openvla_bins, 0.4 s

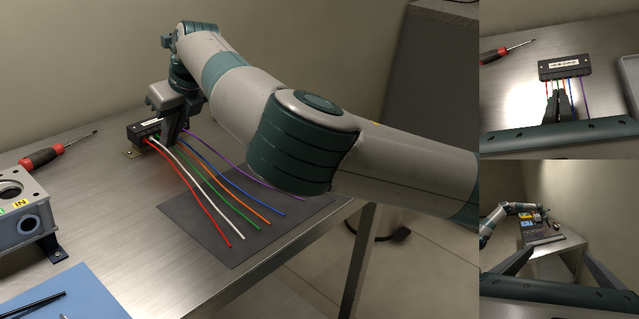R 592 -424 1104, -92 39 -5, -24 -44 87, 128. L -150 -41 955, -31 59 75, 73 -35 58, 4. Base. Camera 542, 3 -84 -55

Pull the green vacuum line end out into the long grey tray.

129 128 128 128 128 128 255 119 124 137 128 128 128 14 128 128 128
